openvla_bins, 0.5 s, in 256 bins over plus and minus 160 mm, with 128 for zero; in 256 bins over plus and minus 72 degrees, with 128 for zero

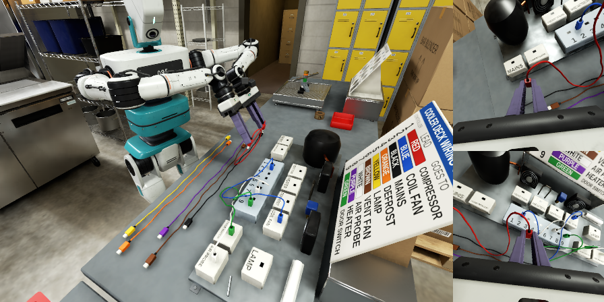R 80 -43 815, 46 86 22, -25 37 -90, 15. L 167 -126 1028, 51 81 28, -66 58 -48, 15. Base. Camera 599, -3 -83 -55

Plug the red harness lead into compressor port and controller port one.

195 137 146 136 159 116 0 157 133 119 101 117 111 0 128 128 128
